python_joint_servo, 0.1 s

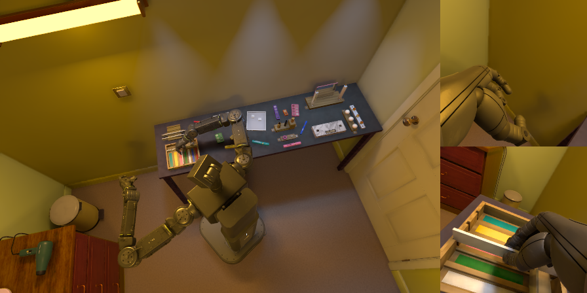R joints 86 41 -103 99 105 -34 1, 500 -35 45, -24 26 -94, 62 78 5, 0, tips 13 32 104, 20 43 106, 5 45 105, -9 36 47, -18 35 43. L joints 100 91 -95 132 52 -48 114, 501 302 223, 49 -59 -64, -77 -64 0, 24, tips 13 -14 91, 13 -65 92, 5 -36 62, -8 -34 55, -18 -33 50. Torso joints 624. Base. Camera -323 172 1586, 39 -25 -89, -66 -74 -8
right.servo_j([1.498, 0.710, -1.796, 1.720, 1.827, -0.585, 0.018])
right.gripper.move(0.000)
right.move_thumb(0.013, 0.032, 0.104)
right.move_index(0.020, 0.043, 0.106)
right.move_middle(0.005, 0.045, 0.105)
right.move_ring(-0.009, 0.036, 0.047)
right.move_little(-0.018, 0.035, 0.043)
left.servo_j([1.746, 1.589, -1.656, 2.299, 0.905, -0.842, 1.984])
left.gripper.move(0.024)
left.move_thumb(0.013, -0.014, 0.091)
left.move_index(0.013, -0.065, 0.092)
left.move_middle(0.005, -0.036, 0.062)
left.move_ring(-0.008, -0.034, 0.055)
left.move_little(-0.018, -0.033, 0.050)
torso.move(0.624)
base.move(0.000, 0.000, 0.000)

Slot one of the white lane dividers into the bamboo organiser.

right.servo_j([1.499, 0.710, -1.797, 1.721, 1.823, -0.585, 0.022])
right.move_thumb(0.014, 0.035, 0.103)
right.move_index(0.019, 0.041, 0.105)
right.move_middle(0.005, 0.044, 0.104)
left.move_ring(-0.009, -0.034, 0.056)
